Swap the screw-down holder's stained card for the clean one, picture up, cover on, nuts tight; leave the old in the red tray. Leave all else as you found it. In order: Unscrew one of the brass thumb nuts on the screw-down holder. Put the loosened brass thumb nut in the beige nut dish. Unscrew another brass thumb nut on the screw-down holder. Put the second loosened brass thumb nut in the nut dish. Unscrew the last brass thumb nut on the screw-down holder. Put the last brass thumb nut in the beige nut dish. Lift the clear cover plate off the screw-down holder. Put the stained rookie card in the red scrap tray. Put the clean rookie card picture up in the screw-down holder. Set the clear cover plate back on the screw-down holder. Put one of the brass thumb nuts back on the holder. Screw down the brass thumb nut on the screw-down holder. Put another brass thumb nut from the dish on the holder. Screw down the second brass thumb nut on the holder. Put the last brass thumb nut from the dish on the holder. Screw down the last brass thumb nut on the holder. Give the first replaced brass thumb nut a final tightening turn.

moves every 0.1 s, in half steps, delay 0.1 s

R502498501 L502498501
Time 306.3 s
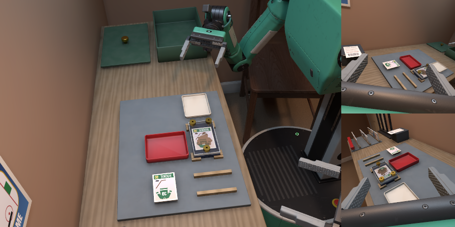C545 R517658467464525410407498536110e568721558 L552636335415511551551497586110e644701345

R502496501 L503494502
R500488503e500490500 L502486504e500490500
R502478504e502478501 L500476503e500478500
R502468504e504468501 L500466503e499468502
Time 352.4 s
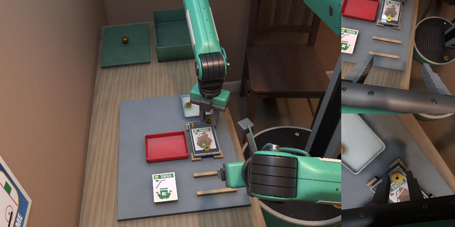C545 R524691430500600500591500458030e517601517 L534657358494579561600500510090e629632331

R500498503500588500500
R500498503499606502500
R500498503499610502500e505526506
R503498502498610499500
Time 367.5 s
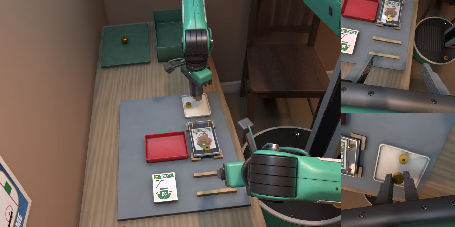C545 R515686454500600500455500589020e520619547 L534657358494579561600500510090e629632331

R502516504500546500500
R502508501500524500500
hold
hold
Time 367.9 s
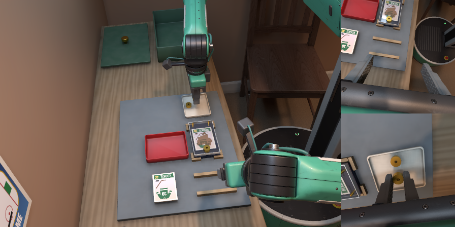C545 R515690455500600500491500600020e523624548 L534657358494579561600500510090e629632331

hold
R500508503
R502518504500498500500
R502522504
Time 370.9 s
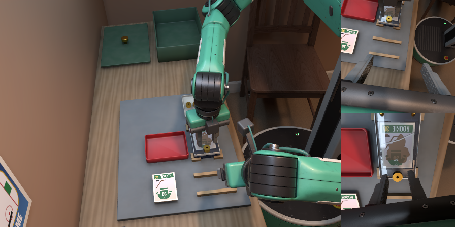C545 R520686402501600501597499525036e537628495 L534657358494579561600500510090e629632331

R501500498
hold
hold
hold
R502508501500504500500
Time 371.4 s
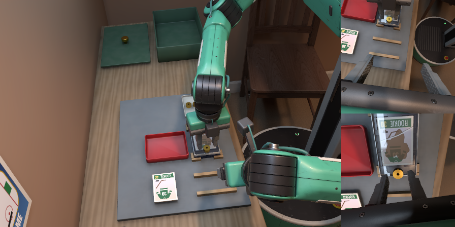C545 R520686401500600500597500523036e538628493 L534657358494579561600500510090e629632331

R500518503500506500500
R502522504
R502518504
R502510501
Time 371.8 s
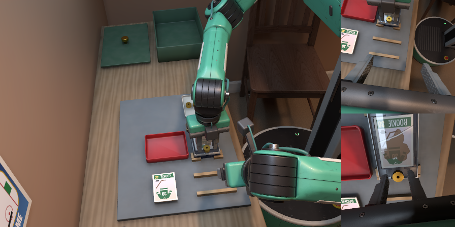C545 R520690401500600501598500520036e539629492 L534657358494579561600500510090e629632331

hold
hold
R500496503500500500464
hold
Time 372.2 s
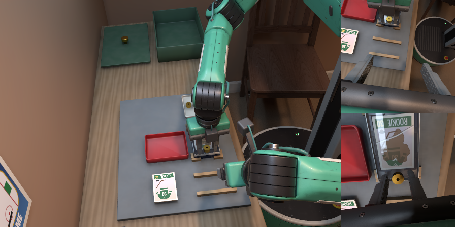C545 R520691401500600500598500520036e540629492 L534657358494579561600500510090e629632331

hold
hold
hold
hold
R503498502498456499500
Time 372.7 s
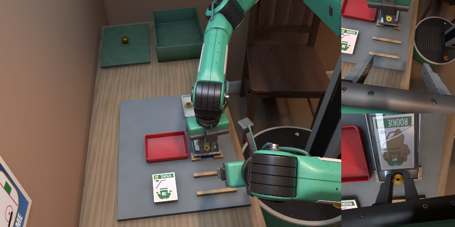C545 R520691401500600501598500520020e540629492 L534657358494579561600500510090e629632331

R503498502498412499500
R502498501500398500500
R502498501500396500500
R502498501500396500500
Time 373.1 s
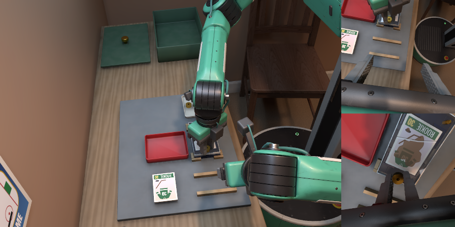C545 R520691401500600500575500566020e537626492 L534657358494579561600500510090e629632331

R502498501500396500500
R502498501500394500500
R502498501500394500500
R502496501500396500500
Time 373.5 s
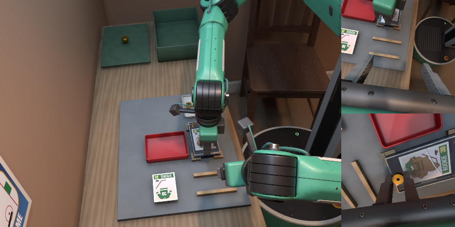C545 R520691401500600500504500600020e535622493 L534657358494579561600500510090e629632331

R500496500500396500500
R500496500500394500500
R501496498500394500500
R501496498500396500500
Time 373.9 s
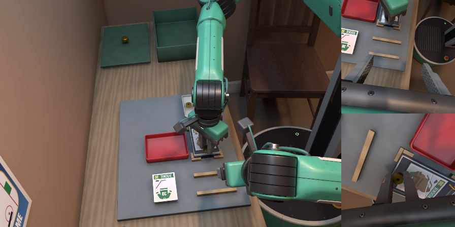C545 R520691401500600501432500573020e533618492 L534657358494579561600500510090e629632331

R501496498498398499500
R501496498497396500500
R501496498497394500500
R501496498500394500500e503494492
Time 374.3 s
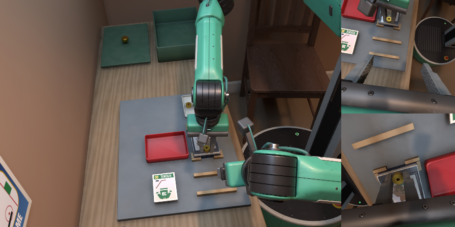C545 R520691402500600500400500493020e532615492 L534657358494579561600500510090e629632331

R504496498500394500500
R504496498500394500500
R504496498498394499500
R504496498498396499500
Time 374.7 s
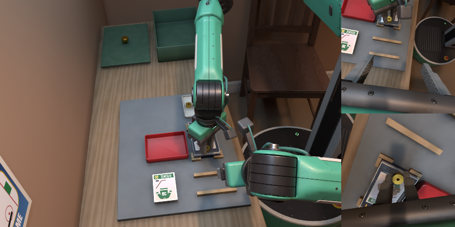C545 R519691402500600501436501423020e531613491 L534657358494579561600500510090e629632331

R504496498500396500500
R504496498500394500500
R504496498500396500500
R503496500500394500500
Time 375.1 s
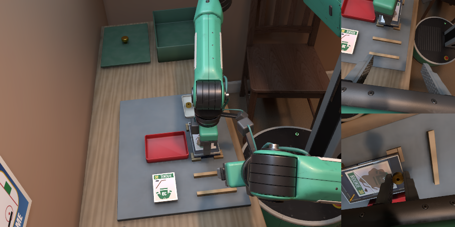C545 R519691401500600500510500400020e530610491 L534657358494579561600500510090e629632331

R503496500500394500500
R503496500500396500500
R503496500500402500510
R503496500500440500500
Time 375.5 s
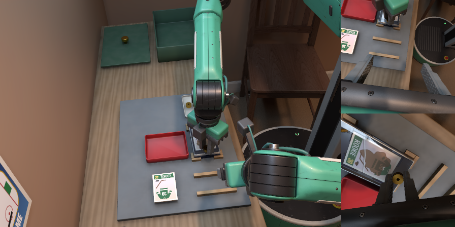C545 R520691401500600500578500437020e530608490 L534657358494579561600500510090e629632331

R503496500500480500500
hold
R502498504500508500500
R502498504499546502500
